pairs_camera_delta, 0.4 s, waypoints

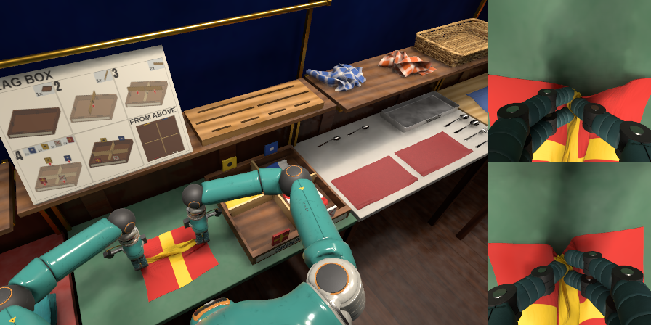R -153 265 1086, -2 70 71, 44 64 -62, 0, tips 0 -12 145, 12 3 146, -12 1 147. L -338 328 1020, -1 70 71, -45 -64 63, 0, tips 0 10 145, 12 -3 146, -12 -2 147. Base. Camera 1795, 2 -70 -71

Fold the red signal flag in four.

R: position x=+6 y=-13 z=-51 rotation rx=-0.1 ry=+3.6 rz=+3.2 thumb thumb_x=+0 thumb_y=+8 thumb_z=-3 index index_x=+0 index_y=-4 index_z=-2 middle middle_x=+0 middle_y=-6 middle_z=-3 | L: position x=+0 y=-24 z=-39 rotation rx=+0.4 ry=+3.2 rz=+3.5 grip=+1 thumb thumb_x=+0 thumb_y=-8 thumb_z=-3 index index_x=+0 index_y=+6 index_z=-2 middle middle_x=+0 middle_y=+7 middle_z=-3 | base forward=+0 left=+0 turn_left=+0.0
